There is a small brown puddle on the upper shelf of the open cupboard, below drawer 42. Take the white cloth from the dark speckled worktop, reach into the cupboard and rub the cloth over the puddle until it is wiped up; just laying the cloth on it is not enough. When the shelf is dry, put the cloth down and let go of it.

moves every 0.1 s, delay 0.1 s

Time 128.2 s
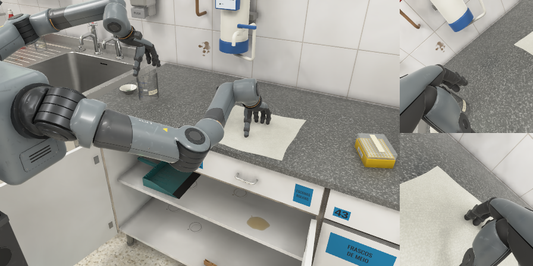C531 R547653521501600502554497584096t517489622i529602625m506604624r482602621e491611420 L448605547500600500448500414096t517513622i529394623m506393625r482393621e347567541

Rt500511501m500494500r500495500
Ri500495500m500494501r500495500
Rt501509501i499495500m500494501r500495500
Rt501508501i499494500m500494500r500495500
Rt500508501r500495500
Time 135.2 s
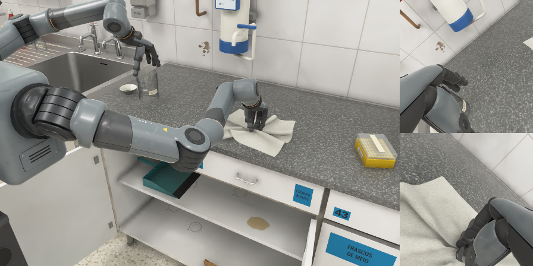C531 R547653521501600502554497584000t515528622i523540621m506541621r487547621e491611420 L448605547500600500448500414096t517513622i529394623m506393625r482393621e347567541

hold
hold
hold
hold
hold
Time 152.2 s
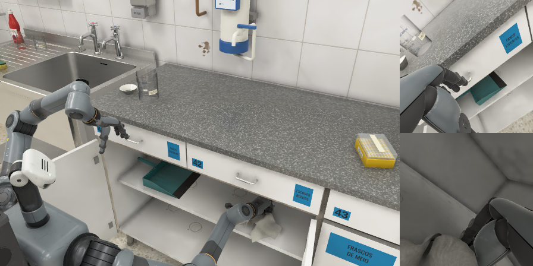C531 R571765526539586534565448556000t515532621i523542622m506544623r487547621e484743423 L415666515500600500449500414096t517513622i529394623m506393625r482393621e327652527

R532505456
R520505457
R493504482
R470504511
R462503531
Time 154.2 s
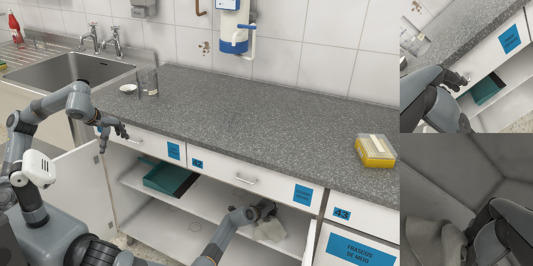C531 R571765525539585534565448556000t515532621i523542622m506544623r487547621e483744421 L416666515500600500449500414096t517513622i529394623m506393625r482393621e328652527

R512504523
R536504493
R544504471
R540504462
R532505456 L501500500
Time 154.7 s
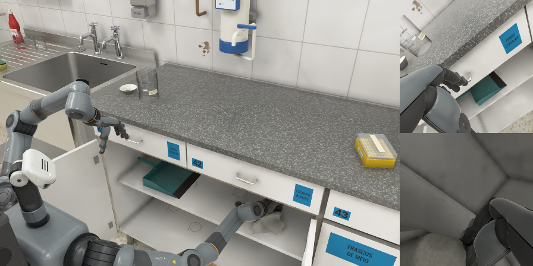C531 R583765526539585535565448556000t515532621i523542622m506544623r487547621e486737432 L416666515500600500449500414096t517513622i529394623m506393625r482393621e327652527

R525505454
R514505469 L501500500
R506505487
hold
R501505499
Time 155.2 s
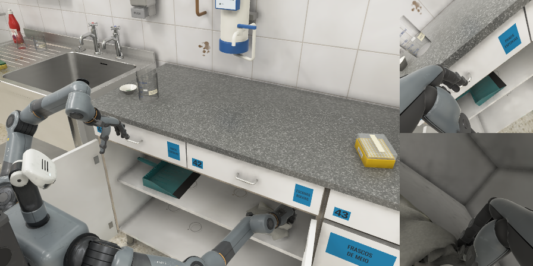C531 R589765513539585535565448556000t515532621i523542622m506544623r487547621e488736424 L416666515500600500449500414096t517513622i529394623m506393625r482393621e328652527

R499504498
R491500492
R482495485499500500500
R471487479499500500500
R463481476499501501500
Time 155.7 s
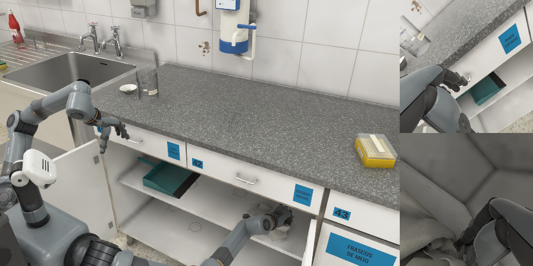C531 R584763509539586534565448556000t515532621i523542622m506544623r487547621e488738417 L416667515500600500449500414096t517513622i529394623m506393625r482393621e327652527

R459480476498503503500
R457480478498505505500e495498460
R455481480498506505500e495496466
R455482480497506505500
R455482479497506506500
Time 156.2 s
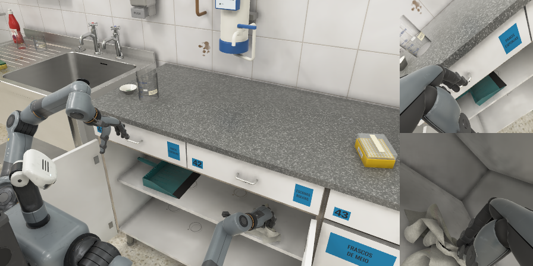C531 R561754497536589528572454553000t515532621i523542622m506544623r487547621e484740394 L416666515500600500449500414096t517513622i529394623m506393625r482393621e327652527

R455482479497506506500
R455482480497507507500
R455482480496509508500
R456483480495511510500e502493495
R457483481495512511500e504494501
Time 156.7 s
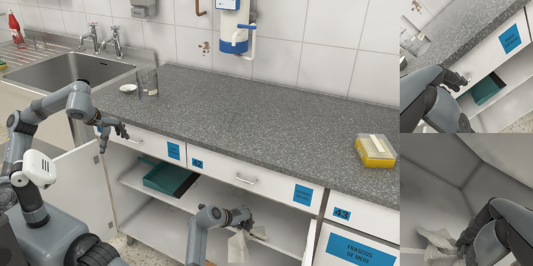C531 R536745486528594518583467544000t515532621i523542622m506544623r487547621e481738383 L416667515500600500449500414096t517513622i529394623m506393625r482393621e327652527

R456482480494513512500e506494506
R456483480494513512500
R457484481494512511500
R462486483494511510500e509493511
R470489486495509508500e509489507
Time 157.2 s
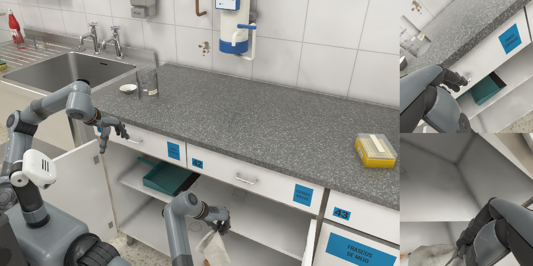C531 R512737475511599505596488526000t515532621i523542622m506544623r487547621e483737385 L416667515500600500449500414096t517513622i529394623m506393625r482393621e327652527

R480492490497506506500e508486502
R490495495e505490500
hold
hold
hold
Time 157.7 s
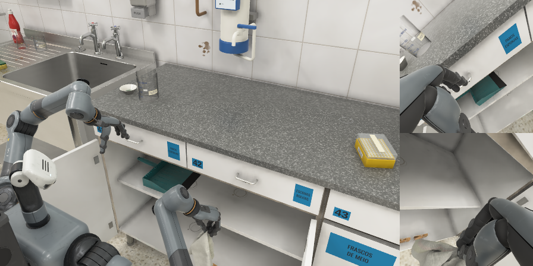C531 R505734471505600500598495519000t515532621i523542622m506544623r487547621e486732386 L416666515500600500449500414096t517513622i529394623m506393625r482393621e327652527

hold
hold
hold
R500500500
hold
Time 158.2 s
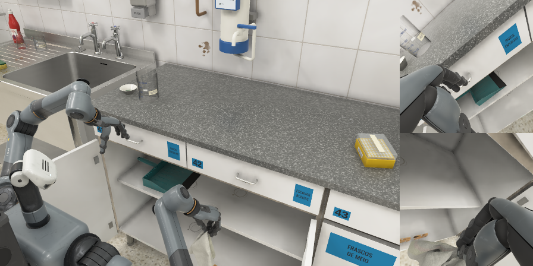C531 R505734471505600500598495519000t515532621i523542622m506544623r487547621e486732386 L416667515500600500449500414096t517513622i529394623m506393625r482393621e328652527

hold
hold
hold
hold
hold
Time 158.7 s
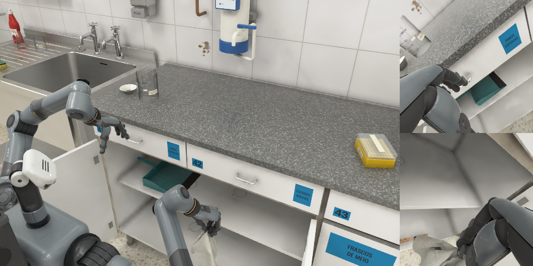C531 R505734471505600500598495520000t515532621i523542622m506544623r487547621e486732386 L416667515500600500449500414096t517513622i529394623m506393625r482393621e327652527

hold
hold
hold
hold
hold
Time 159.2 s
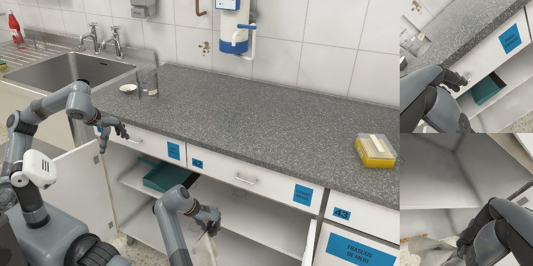C531 R505734471505600500598495520000t515532621i523542622m506544623r487547621e486732386 L416667515500600500449500414096t517513622i529394623m506393625r482393621e327652527

hold
hold
hold
hold
hold
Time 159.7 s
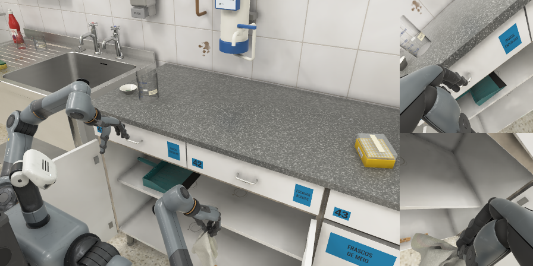C531 R505734471505600500598495520000t515532621i523542622m506544623r487547621e486732386 L416667515500600500449500414096t517513622i529394623m506393625r482393621e327652527

hold
hold
hold
hold
hold
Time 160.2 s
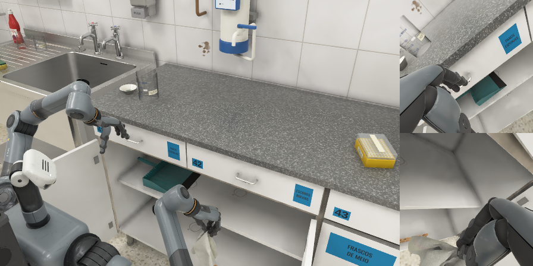C531 R505734471505600500598495520000t515532621i523542622m506544623r487547621e486732386 L416667515500600500449500414096t517513622i529394623m506393625r482393621e327652527

hold
hold
hold
hold
hold
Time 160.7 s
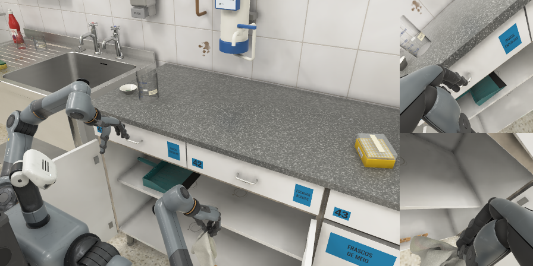C531 R505734471505600500598495520000t515532621i523542622m506544623r487547621e486732386 L416667515500600500449500414096t517513622i529394623m506393625r482393621e327652527

hold
hold
hold
hold
hold
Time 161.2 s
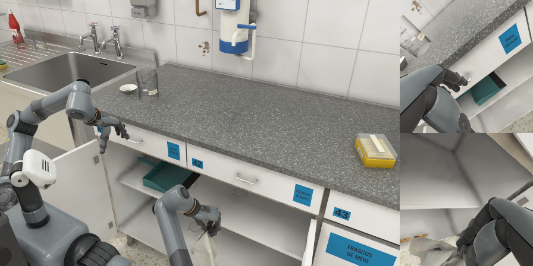C531 R505734471505600500598495520000t515532621i523542622m506544623r487547621e486732386 L416667515500600500449500414096t517513622i529394623m506393625r482393621e327652527

hold
hold
hold
hold
hold
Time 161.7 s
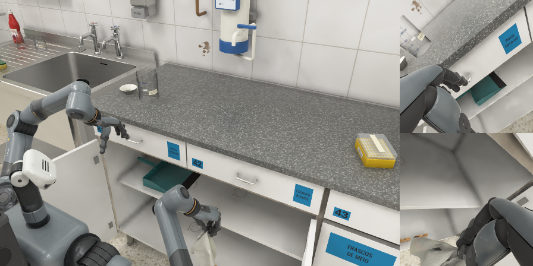C531 R505734471505600500598495520000t515532621i523542622m506544623r487547621e486732386 L416667515500600500449500414096t517513622i529394623m506393625r482393621e327652527

hold
hold
R496490502500496500500e503494502
R492478504500492500500e506488504
R487467507500488500500e510474501
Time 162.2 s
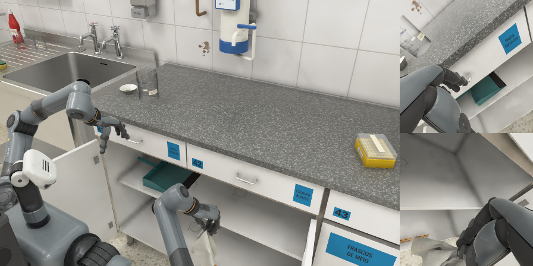C531 R504731472505600500597495523000t515532621i523542622m506544623r487547621e487731387 L416667515500600500449500414096t517513622i529394623m506393625r482393621e327652527

R485460508500484500500e511460497
R483457508500482501500e509454494
R483455509500482501500e506452493
R483454509500482501500e504456499
R483454509501482500500e503466504 Le500501501
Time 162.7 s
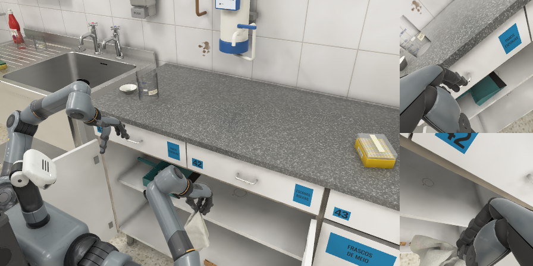C531 R495709476504600501586496551000t515532621i523542622m506544623r487547621e491710385 L416667515500600500449500414096t517513622i529394623m506393625r482393621e328652527

R484454509501482500500
R486453508500482501500
R488452507500483501500
R490450506501484500500
R493453504502489499500
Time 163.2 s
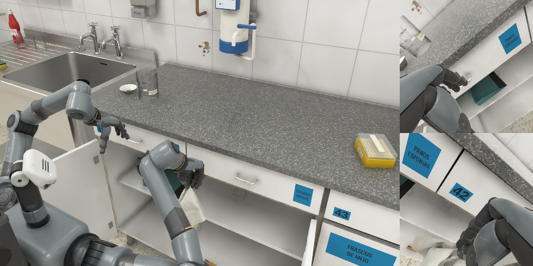C531 R487684480503600503565496576000t515532621i523540621m506545623r487547621e492692388 L416667515500600500449500414096t517513622i529394623m506393625r482393621e328652528

R495455502504495498500e495474504
R497454502505499497500e505489521
R498451502506500496500e508492531
R499447500506500496500e506489533
R501446498506500496500
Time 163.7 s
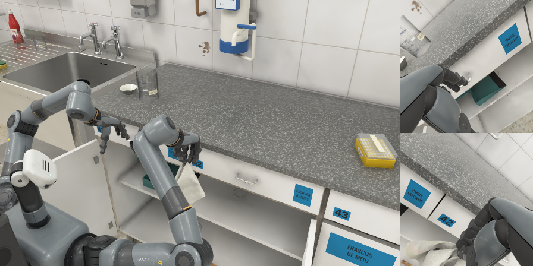C531 R485655481508599512558486580000t515532621i523540621m506545623r487547621e492678399 L416667515500600500449500414096t517513622i529394623m506393625r482393621e328653527

R502446498505500496500
R503447499505500496500
R504447500506500495500e492475524
R506447502506500495500e489472518
R511451508507500495500e488475519
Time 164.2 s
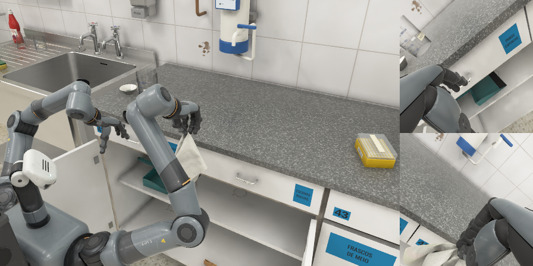C531 R487629480514597521557475578000t515532621i523540621m506545623r487547621e491669413 L416667515500600500449500414096t517513622i529394623m506393625r482393621e328653527

R519457516508500494500e489481520
R527467524508500493500
R532478531508499493500
R535489536508499494500
R536498538507500495500
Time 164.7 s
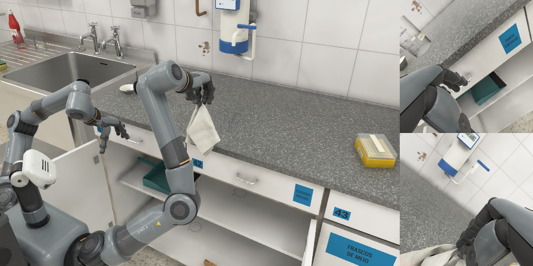C531 R500610492523591534553459575000t515532621i523540621m506545623r487547621e485660423 L416666515500600500449500414096t517513622i529394623m506393625r482393621e328653528

R536504539507500495500
R536507539508499494500
R536512538508499494500e507514506
R534518536508499495500
R530525534503500498500
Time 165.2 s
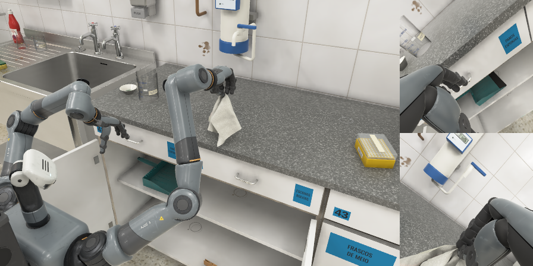C531 R521614515532583546547444568000t515532621i523540621m506545623r487547621e487665431 L416666515500600500449500414096t517513622i529394623m506393625r482393621e328652528

R527532532494500504500
R523538528488500508500
R517542523486500509500
R513544519486500509500
R510543515487500509500
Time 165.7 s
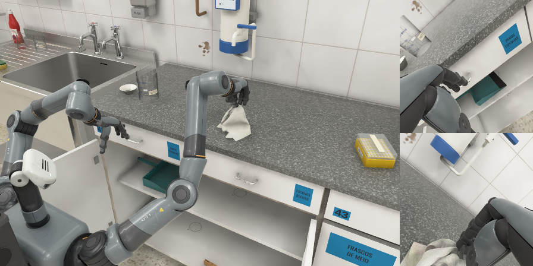C531 R532633528521593531552462576000t515532621i523540621m506545623r487547621e484666441 L416667515500600500449500414096t517513622i529394623m506393625r482393621e328652528

R507537511490500507500
R505526507493500505500
R503516504495500503500
hold
hold
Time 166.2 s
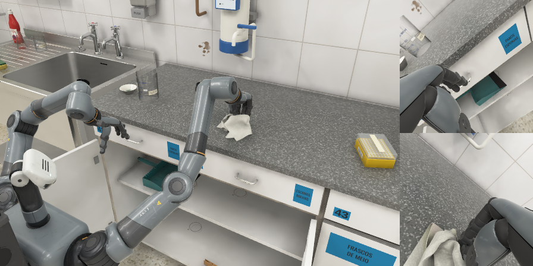C531 R534648533511598517555480581000t515532621i523540621m506545623r487547621e480666449 L416667515500600500449500414096t517513622i529394623m506393625r482393621e328652528

hold
hold
R500499500t504515496i500497498m500499499r500505501
R500498500t502494503i502524507m500524505r498527505
R500497500t500468504i505550507m500548505r496548503
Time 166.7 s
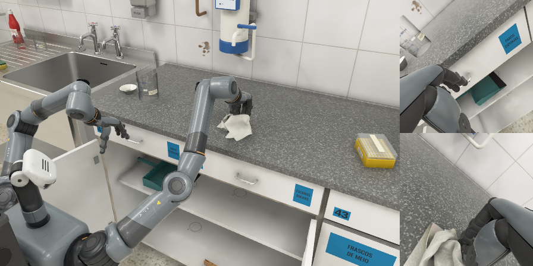C531 R535648533511598517555480581000t515534621i523545623m506549625r487555623e479666450 L416667515500600500449500414096t517513622i529394623m506393625r482393621e328652528

R500497500t499457501i506560501m500556500r496548499
R500498500t501463498r497531496
R500496499t502472493i502521495
R498486497502500498500t503481494i501510497m500507498r499507497
R496475495505500497500t501493498
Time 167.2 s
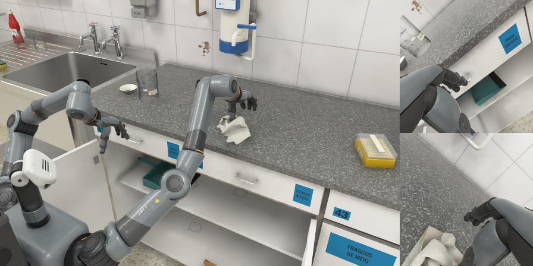C531 R535646532511598517555479581096t517486621i529601625m506605625r482603623e478665451 L416667515500600500449500414096t517513622i529394623m506393625r482393621e328652528

R494467490506500496500t500502501
R492464487506500496500t499506502
R490463484506500496500r500501500e500488486
R489465481505500497500
R488467478504500498500
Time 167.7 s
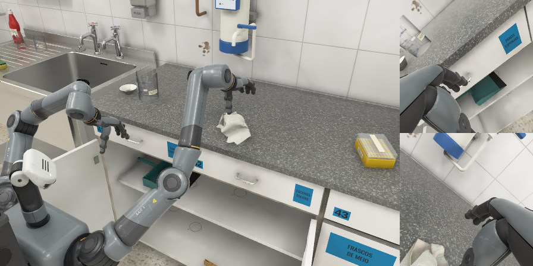C531 R530626525519594528553466578096t517487621i529606624m506607624r482607621e477658445 L416667515500600500449500414096t517513622i529394623m506393625r482393621e328652528

R487469478503500498500
R488475481
R491482485501500499500
R495491492
hold
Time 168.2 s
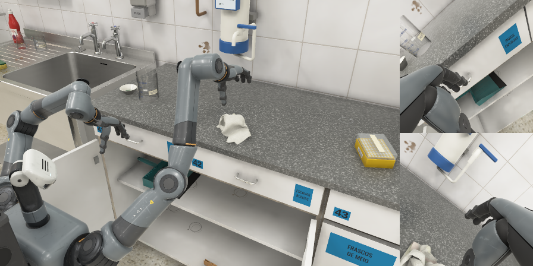C531 R525614516521592532552462577096t517487621i529606624m506607624r482607621e476654441 L416666515500600500449500414096t517513622i529394623m506393625r482393621e328652528

hold
hold
hold
hold
hold
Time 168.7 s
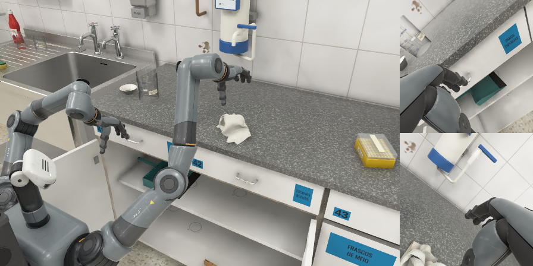C531 R525615516521593531552462577096t517487621i529606624m506607624r482607621e476654441 L416667515500600500449500414096t517513622i529394623m506393625r482393621e328652528

hold
hold
hold
hold
hold
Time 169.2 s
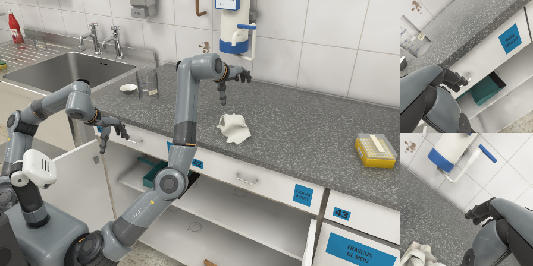C531 R525615516521593531552462577096t517487621i529606624m506607624r482607621e476654441 L416667515500600500449500414096t517513622i529394623m506393625r482393621e328652528

hold
hold
hold
hold
hold
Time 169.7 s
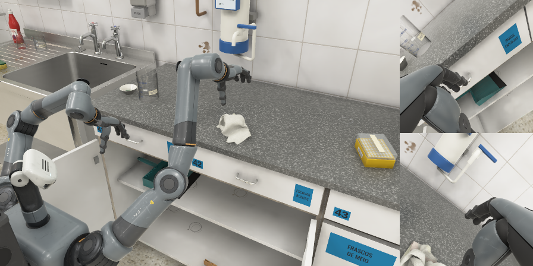C531 R525615516521593531552462577096t517487621i529606624m506607624r482607621e476654441 L416667515500600500449500414096t517513622i529394623m506393625r482393621e328652528

hold
hold
hold
hold
hold
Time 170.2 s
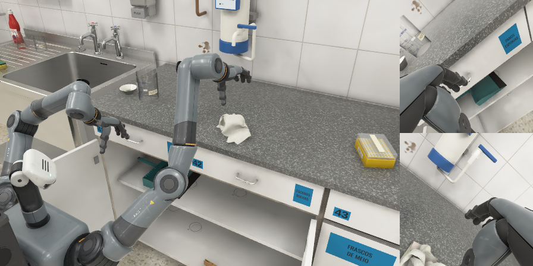C531 R525615516521593531552462577096t517487621i529606624m506607624r482607621e476654441 L416667515500600500449500414096t517513622i529394623m506393625r482393621e328652528

done
